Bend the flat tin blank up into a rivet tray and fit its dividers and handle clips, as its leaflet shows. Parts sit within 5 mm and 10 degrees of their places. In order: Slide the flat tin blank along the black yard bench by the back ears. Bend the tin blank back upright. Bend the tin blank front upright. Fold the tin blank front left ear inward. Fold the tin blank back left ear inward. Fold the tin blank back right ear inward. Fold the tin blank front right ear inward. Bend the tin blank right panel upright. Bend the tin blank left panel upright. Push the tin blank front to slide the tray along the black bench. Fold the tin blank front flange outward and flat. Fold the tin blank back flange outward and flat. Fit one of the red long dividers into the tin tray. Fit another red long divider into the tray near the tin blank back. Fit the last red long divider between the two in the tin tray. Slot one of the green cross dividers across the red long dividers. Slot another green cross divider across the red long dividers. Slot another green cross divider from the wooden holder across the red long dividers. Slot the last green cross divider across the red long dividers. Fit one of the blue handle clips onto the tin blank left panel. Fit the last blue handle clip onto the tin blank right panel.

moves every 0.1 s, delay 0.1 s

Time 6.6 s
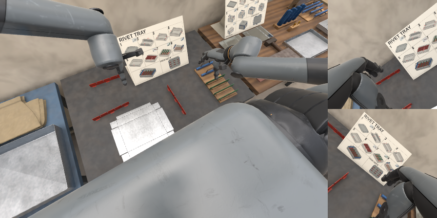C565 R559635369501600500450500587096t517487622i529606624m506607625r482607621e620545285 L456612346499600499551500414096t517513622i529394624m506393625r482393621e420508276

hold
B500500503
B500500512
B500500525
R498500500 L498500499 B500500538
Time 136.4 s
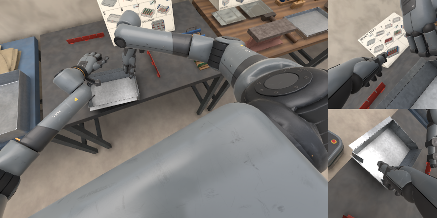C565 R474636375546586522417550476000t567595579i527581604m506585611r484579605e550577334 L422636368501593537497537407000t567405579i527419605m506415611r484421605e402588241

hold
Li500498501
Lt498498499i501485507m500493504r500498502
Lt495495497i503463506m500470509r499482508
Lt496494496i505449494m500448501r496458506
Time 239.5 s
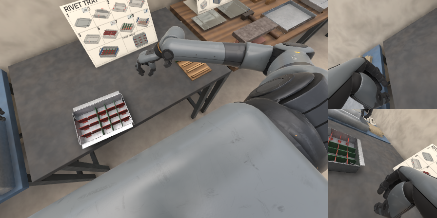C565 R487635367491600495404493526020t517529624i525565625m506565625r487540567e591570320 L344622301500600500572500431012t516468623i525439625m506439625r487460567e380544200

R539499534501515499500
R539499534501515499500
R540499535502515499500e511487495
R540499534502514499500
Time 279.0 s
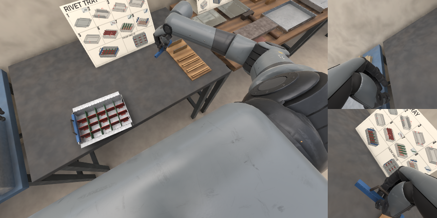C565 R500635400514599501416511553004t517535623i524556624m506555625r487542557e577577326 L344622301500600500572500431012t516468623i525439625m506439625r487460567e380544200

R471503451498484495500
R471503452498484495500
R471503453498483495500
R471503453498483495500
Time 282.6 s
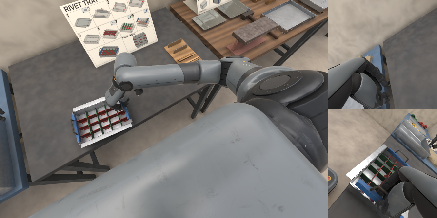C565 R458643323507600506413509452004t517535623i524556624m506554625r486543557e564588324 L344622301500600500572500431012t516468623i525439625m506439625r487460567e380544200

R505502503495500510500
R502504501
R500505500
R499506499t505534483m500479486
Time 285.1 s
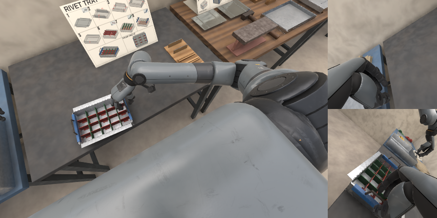C565 R461637324495600500412496452035t517521624i526573625m506573625r487541565e571586323 L344622301500600500572500431012t516468623i525439625m506439625r487460567e380544200

R541473510500500500500t500486500i501514500m500514500
R549478512i501508500
R549480512
R539485509
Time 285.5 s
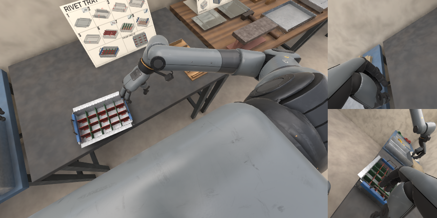C565 R480626329494600501412495452062t517508624i527586625m506586625r487540566e588574321 L344622301500600500572500431012t516468623i525439625m506439625r487460567e380544200

R526490506
R512495504
hold
hold
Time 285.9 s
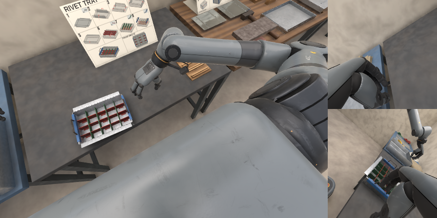C565 R487623331495600500412495452062t517508624i527586625m506587625r487540566e594569319 L344622301500600500572500431012t516468623i525439625m506439625r487460567e380544200

hold
R501500500
hold
hold
hold
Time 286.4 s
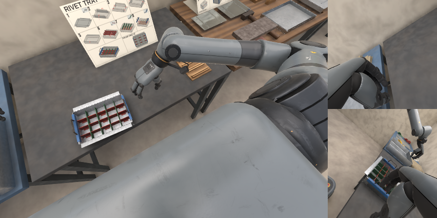C565 R487623331495600500412496452062t517508624i527586625m506587625r487540566e594569319 L344622301500600500572500431012t516468623i525439625m506439625r487460567e380544200

hold
hold
hold
hold
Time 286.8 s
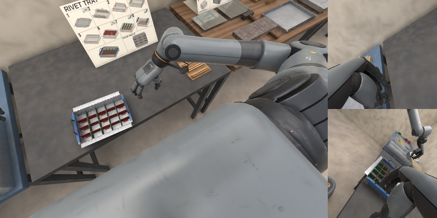C565 R487623331495600500412496452062t517508624i527586625m506587625r487540566e594569319 L344622301500600500572500431012t516468623i525439625m506439625r487460567e380544200

hold
hold
hold
hold
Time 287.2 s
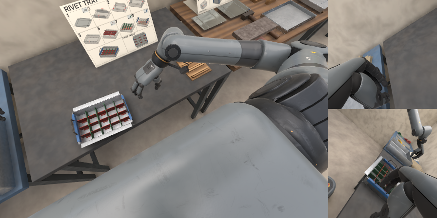C565 R487623331495600500412496452062t517508624i527586625m506587625r487540566e594569319 L344622301500600500572500431012t516468623i525439625m506439625r487460567e380544200

done
